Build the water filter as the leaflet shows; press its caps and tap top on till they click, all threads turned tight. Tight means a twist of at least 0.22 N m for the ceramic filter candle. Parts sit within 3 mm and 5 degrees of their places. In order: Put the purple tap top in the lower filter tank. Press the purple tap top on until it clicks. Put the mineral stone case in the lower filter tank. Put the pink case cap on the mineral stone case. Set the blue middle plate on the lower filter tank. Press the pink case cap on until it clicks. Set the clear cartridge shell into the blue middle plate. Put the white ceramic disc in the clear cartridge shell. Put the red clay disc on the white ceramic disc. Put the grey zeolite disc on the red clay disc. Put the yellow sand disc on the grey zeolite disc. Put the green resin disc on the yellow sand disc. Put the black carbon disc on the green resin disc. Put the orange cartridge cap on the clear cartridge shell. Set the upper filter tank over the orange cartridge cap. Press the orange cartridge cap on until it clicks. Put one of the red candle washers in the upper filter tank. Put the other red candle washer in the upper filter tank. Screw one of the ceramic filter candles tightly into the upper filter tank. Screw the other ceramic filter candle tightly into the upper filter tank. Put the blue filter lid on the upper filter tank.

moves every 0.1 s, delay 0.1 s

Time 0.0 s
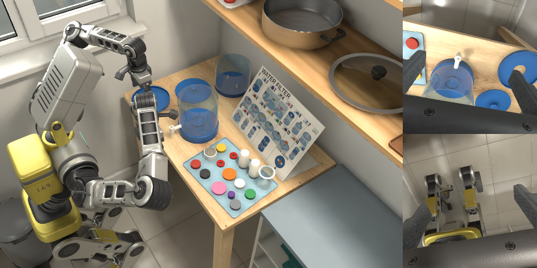C550 R460767456500600500553500415110e469725386 L444770528500600500447500585110e384728566

hold
R500498500 L500498500
R500493500e500493500 L500493500e500493500
R500487500e500486500 L500486500e500486500
R500481500e500481500 L500481500e500481500
R500476500e500479501 L500477500e500479499
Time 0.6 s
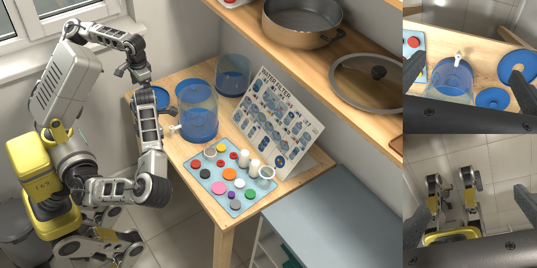C550 R460762456500600500553500415110e469722386 L444766528500600500447500585110e384725565

R500475500e499478501 L500475500e500478499
R500478500e500479500 L500478500e500479499
R500480500e500480500 L500480500e500480500
R500481500e500480500 L500481500e500481500
R500481500e500480500 L500481500e500481500
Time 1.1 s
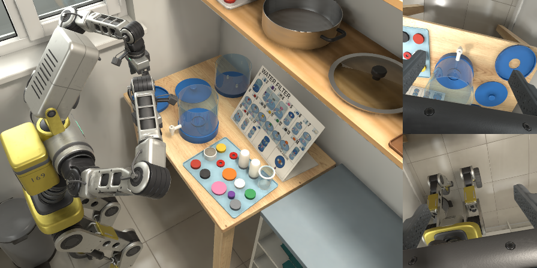C550 R460750456500600500553500415110e469710386 L444753528500600500447500585110e384713565

R500480500e500480500 L500481500e500480500
R500481500e501480500 L500481500e500480500
R500481500e501480500 L500480500e500480500
R500480500e500480500 L500479500e500480500
R500480500e500480500 L500480500e500481500
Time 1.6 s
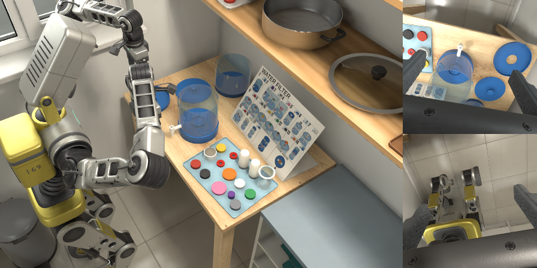C550 R460739456500600500553500415110e469699386 L444742528500600500447500585110e384702565

R500481500e500480500 L500482500e500481500
R500485500e501482499 L500486500e500482501
R500491500e501487499 L500491500e500487502
hold
hold
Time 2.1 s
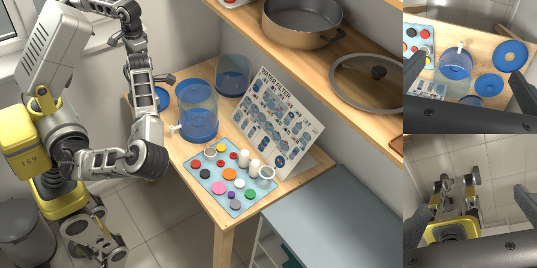C550 R460731456500600500553500415110e469689386 L444734528500600500447500585110e384692566

hold
hold
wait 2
L500500498499500500500
R500500500 L501501493496499500500
L502503488493497499500
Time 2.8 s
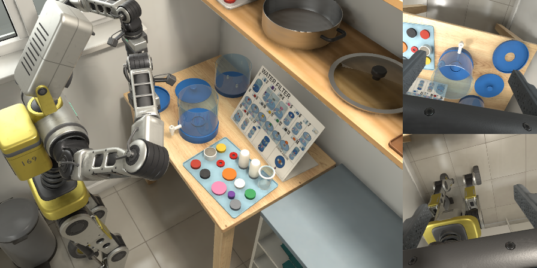C550 R460731456500600500553500415110e469689386 L444734527500600500447500585110e384692566

L503503483490495499500e499501501
L503502477487494499500e499500500
L504501472484493499500e500503502
L504500467481491500500e501505503
L505496463478489502500e501505503
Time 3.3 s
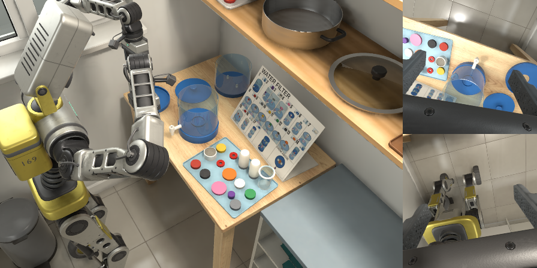C550 R460731456500600500553500415110e469689386 L446736516503598478439519577110e384694566

L506492461475486503500e500505503
L507487460473484504500e499506504
L509481460471482507500e500507504
L512476461468479510500e500508505
L516471465466477513500e500509505
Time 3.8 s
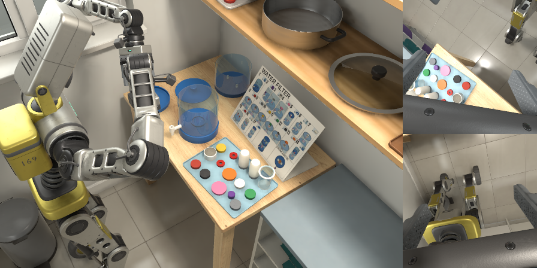C550 R460731456500600500553500415110e469689386 L449730495508577437420543542110e384696568

L520466472465475516500e500510505
L525464481464473519500e499510505
L530464490463472522500e499510506
L534469501462472525500e499511506
L538475511462472527500e500511505
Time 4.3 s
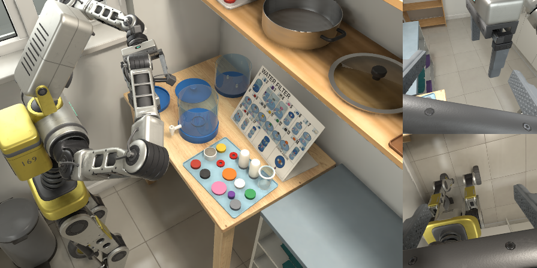C550 R460731456500600500553500415110e469689386 L462712481531529409405516473110e384701570

L541485519464471529500e501511504
L540497526466471530500e501510504
L538511531468471531500e502510503
L534525535470471532500e502510503
L528538537473471534500e502509502
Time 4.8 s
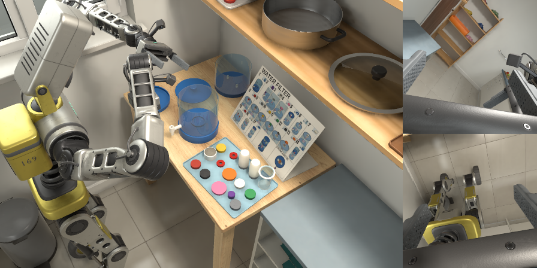C550 R460731456500600500553500415110e469689386 L483707492571502430445438443110e385706573

L519549536475471535500e502509502
L508559534478472535500e502509502
L497564531481473535500e502509502
L487567528484474536500e502509502
L476566523487476536500e502507501
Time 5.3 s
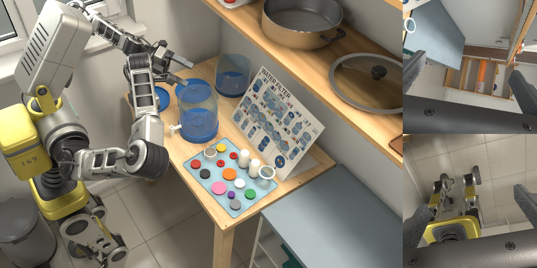C550 R460731456500600500553500415110e469689386 L491735511589534469526407473110e386712574

L467562518490478535500e502504500
L460558514493479534500e503505500
L455551510495482532500e503507500
L453543508496484530500e501505501
L452536506498486528500e502505500
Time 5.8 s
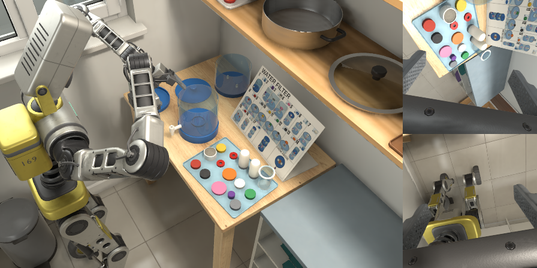C550 R460731456500600500553500415110e469689386 L472769521558581491581443512110e387716574

L454528504500488525500e502504500
L458521502500490523500e502504500
L462515502500492520500e502506500
L467511501501494516500
L474507501501496513500
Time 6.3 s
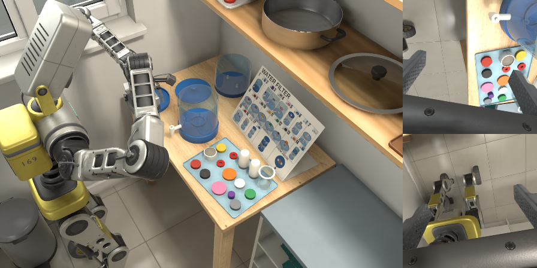C550 R460731456500600500553500415110e469689386 L447783523517599498593485533110e387719575

L481504501501497510500
L488502501501498507500
L493501500
L498501500500500501500
hold
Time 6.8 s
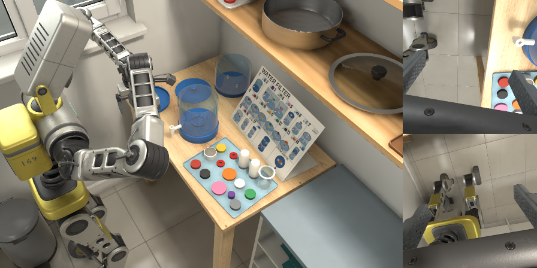C550 R460731456500600500553500415110e469689386 L438786523500600500593500537110e388719575

hold
R504512497
R509526494
R514538491
R516545489e507524486
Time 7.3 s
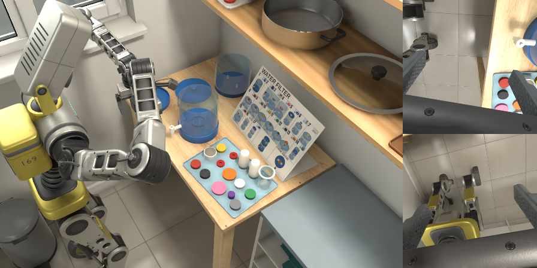C550 R461736455500600500553500415110e470692384 L437786524500600500593500537110e388719575

R516548488e505524486
R516549489e505524487
R517549489e504525488
R517548489e503524489 L500500500
R517548489e502523490
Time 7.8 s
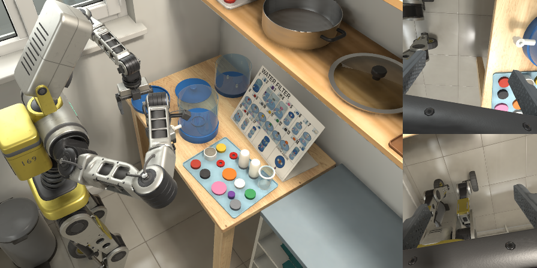C550 R471763449499600500553500415110e474706377 L438786524500600500593500537110e388719575

R516546489e501520491
R513538490500500499500
R510528493
R505515497
R502504499
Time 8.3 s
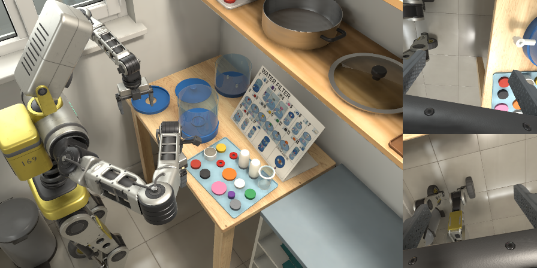C550 R478786443500600500553500415110e474716373 L438786523500600500593500537110e388719575

hold
hold
B500500499
B501500492
B503500479
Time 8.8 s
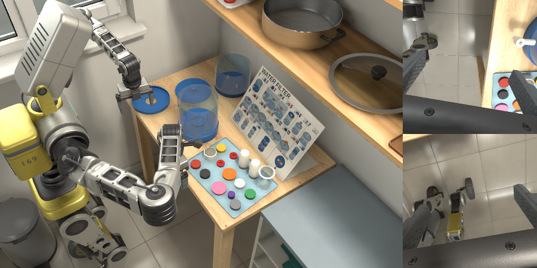C550 R479787443500600500552500415110e474717372 L438786523500600500593500537110e388719575

B505500465
B507500452
R500500499 L501500499 B508499442
B509499435
B509499430
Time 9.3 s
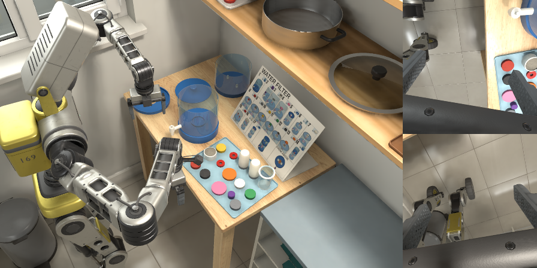C550 R478787427500600500537500407110e464717360 L452786513500600500598500520110e408719573

B509500429
R499500500 B509500433
B509500439
B508499448
B506499459
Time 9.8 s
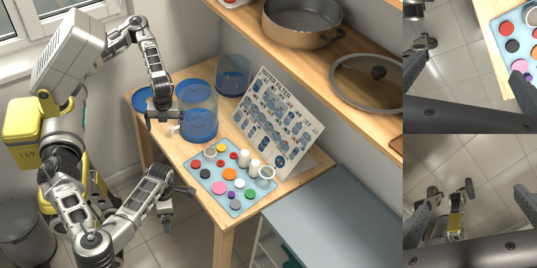C550 R472787403500600500512500401110e440717342 L469786493500600500600500495110e442719562

B503500472
R500500501 L499500501 B501500486
R501500502 L499500502 B504500502
R501500501 B512500517
B522501531
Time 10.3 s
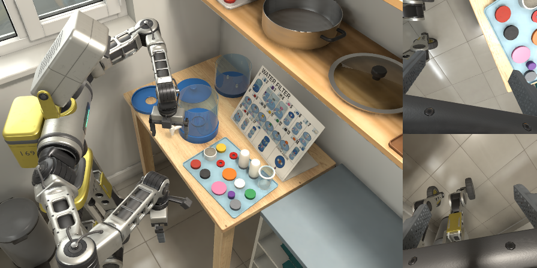C550 R471787398501600500506500400110e433717338 L473786488500600500599500489110e453719556

L502501501 B531501544
R502500501 B539502555
R501500501 L500500501 B545503563
B549503568
B551503570
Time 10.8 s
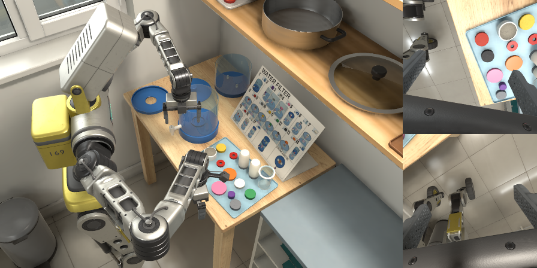C550 R501787420500600500526500403110e472717351 L485786509500600500600500509110e452719570

R500500501 B550503570
B547503567
B542503560
B536502550
R499500499 B528501539
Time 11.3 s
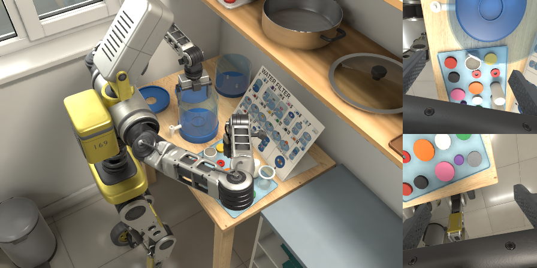C550 R533787456500600500549500413110e523716383 L495786538500600500594500534110e447719589

R499500498 B518501526
B508500512
R499499498 L500499499
hold
L500500499
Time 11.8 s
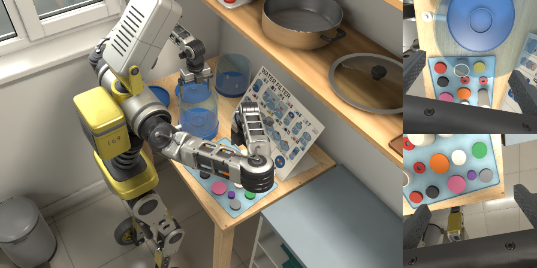C550 R539787466500600500555500417110e537717396 L496786545500600500592500540110e445719595

hold
hold
hold
R498513499501509499460e501510499 L501503510500502500460
R496527498501519498460e502515498 L502507521500505500460
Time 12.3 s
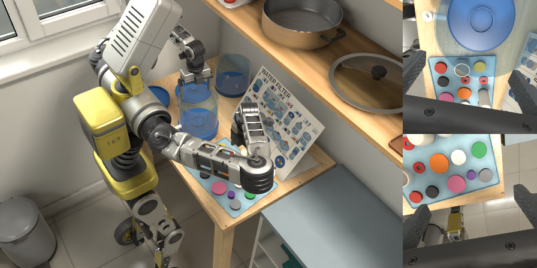C550 R539787466501600500553500416108e537717395 L496786545500600500592500539110e445719595

R495535497501527497460e503518500 L503510531500510500460
R494537497501533496468e505518504 L504512538500514500460
R494537497501535495500e507515509 L505513541500515500460
R495535497501536495500 L505514541500515500470
R495533497500536495500 L504512536501513500500
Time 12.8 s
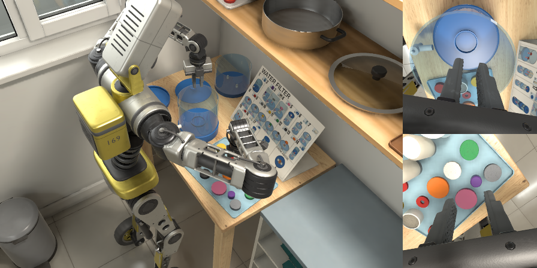C550 R536807464508600499499500400038e540726397 L498792565500600499598501518005e437723598

R495533497499536495500 L503509529501510500500
R496534496498536495500 L503506521500507500500
R495535496498536496500 L502504514500504499500
R494535497498533497500e507521521 L501502507
R494533497498529497500e506518521
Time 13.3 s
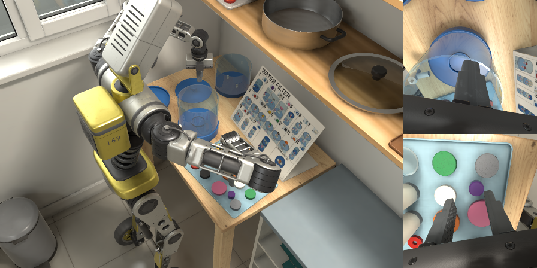C550 R533827462513599489436499423038e545736407 L500796577500600500600500504000e433726600

R496526497498522498500e503516515
R497518498499514499500
R498510499500506499500
hold
R500500500500500500500
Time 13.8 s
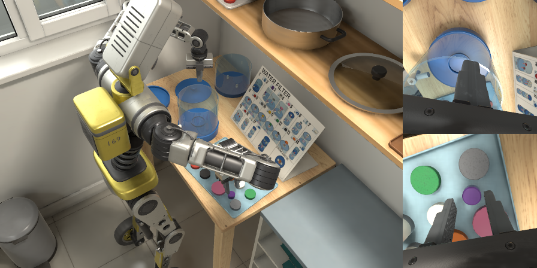C550 R532837461512598483417500445038e546744414 L500796577500600500600500504000e432727600

hold
R500501500
R500510500
R499520500
R499523500
R500520500
R500511500
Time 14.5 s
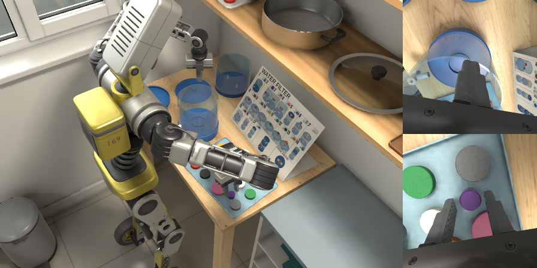C550 R531844461511598483417500445038e546748417 L500796577500600500600500504000e432727600

hold
R500500500
hold
R500500500500500500462
hold
hold
